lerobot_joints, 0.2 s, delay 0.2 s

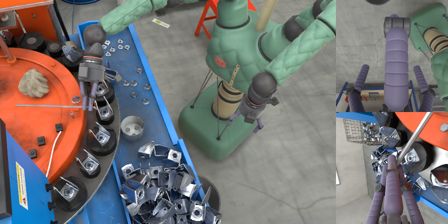R joints 2 70 -8 33 25 47 -19, 894 -116 1058, 63 52 -58, 19 -82 -54, 13. L joints 6 14 12 105 -26 50 11, 481 276 964, 0 0 -100, 0 -100 0, 102. Torso joints 185. Camera 1125 430 1940, -40 -33 -85, -71 70 6
{"right_j1.pos": 1.7, "right_j2.pos": 70.3, "right_j3.pos": -7.7, "right_j4.pos": 32.6, "right_j5.pos": 25.3, "right_j6.pos": 47.1, "right_j7.pos": -19.0, "right_grip.pos": 13, "left_j1.pos": 6.3, "left_j2.pos": 14.0, "left_j3.pos": 11.6, "left_j4.pos": 104.6, "left_j5.pos": -26.1, "left_j6.pos": 50.5, "left_j7.pos": 10.6, "left_grip.pos": 100, "t1.pos": 185.1}

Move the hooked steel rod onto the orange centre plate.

{"right_j1.pos": 1.7, "right_j2.pos": 67.1, "right_j3.pos": -6.4, "right_j4.pos": 36.6, "right_j5.pos": 26.5, "right_j6.pos": 45.7, "right_j7.pos": -21.7, "right_grip.pos": 0, "left_j1.pos": 6.3, "left_j2.pos": 14.0, "left_j3.pos": 11.6, "left_j4.pos": 104.6, "left_j5.pos": -26.1, "left_j6.pos": 50.5, "left_j7.pos": 10.6, "left_grip.pos": 100, "t1.pos": 185.1}
